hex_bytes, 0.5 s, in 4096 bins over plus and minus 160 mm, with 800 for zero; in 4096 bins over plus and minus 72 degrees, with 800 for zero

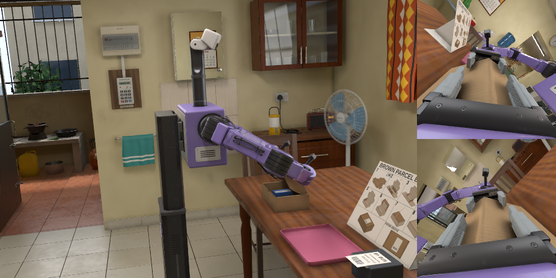R 362 512 2004, -14 0 99, 78 62 11, 88. L 350 512 2083, 17 0 -99, -77 -62 -14, 88. Base. Camera 1476, -1 18 98, 100 6 0

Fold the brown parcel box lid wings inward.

58D7477F880E8075C51055958BF7F17F07F3A40105800800800
